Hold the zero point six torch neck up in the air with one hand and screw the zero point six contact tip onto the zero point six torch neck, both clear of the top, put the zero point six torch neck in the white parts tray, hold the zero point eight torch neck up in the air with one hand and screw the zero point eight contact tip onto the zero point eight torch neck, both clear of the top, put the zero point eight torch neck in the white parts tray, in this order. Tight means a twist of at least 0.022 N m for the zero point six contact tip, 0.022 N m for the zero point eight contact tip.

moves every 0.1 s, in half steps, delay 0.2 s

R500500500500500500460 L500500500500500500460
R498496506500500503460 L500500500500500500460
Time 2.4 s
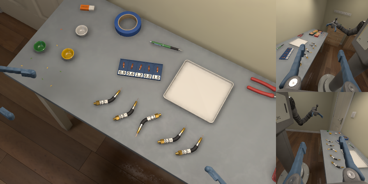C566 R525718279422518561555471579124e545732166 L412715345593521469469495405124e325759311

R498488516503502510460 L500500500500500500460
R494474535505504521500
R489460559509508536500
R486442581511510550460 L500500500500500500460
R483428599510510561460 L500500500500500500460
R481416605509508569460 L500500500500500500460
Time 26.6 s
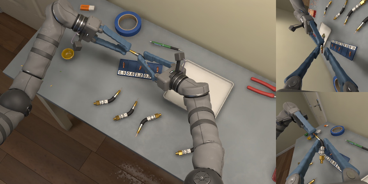C566 R494762402434527570575524562012e532710280 L482757406584546472454588508016e394741349

Le507502497
hold
hold
hold
hold
hold
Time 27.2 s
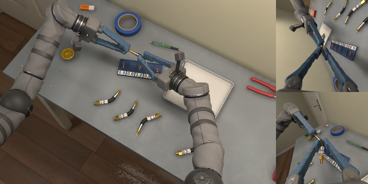C566 R494762402434527570575524562012e532710280 L482757406585545472455589508004e395741348

hold
L500500500503502500500
L502500501518510496500
L502500501538520488500
L500500500571538477500
L500500500598552467500
L500500500615562460500
L500500500621564459500e484498505
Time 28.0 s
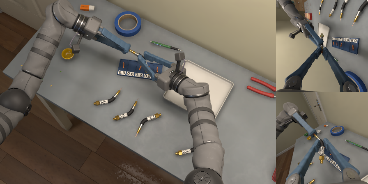C566 R494762402434527570575524561012e532710280 L482757406584546472466586538004e394741349

L500500500624566459500
L500500500624566459500
L500500500624566459500
L500500500624566459500
L500500500624566459500e486496505
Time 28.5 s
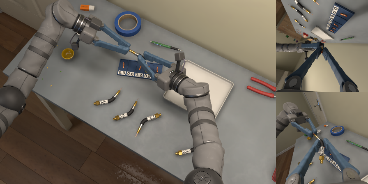C566 R494762402434527570575524562012e532710280 L482757406584546472521520596004e390740351

L500500500624566459500
L500500500622566458500
L500500500624566459500
L500500500624566459500
L500500500624566459500
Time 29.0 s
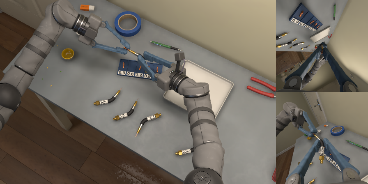C566 R494762402434527570575524562012e532710280 L482757406584546472553432551004e386738352

L500500500622566458500e490496503
L500502500622566458500e493498503
L500500500622566458500e493498503
L501500498624566459500
L500500500624566459500
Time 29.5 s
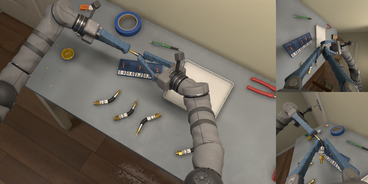C566 R494762402434527570575524562012e532710280 L482757406584546472528418451004e384736354

L500500500624566459500
L500500500624566459500
L500500500624566459500
L500500500624566459500e496496502
L500500500622566458500e499498502
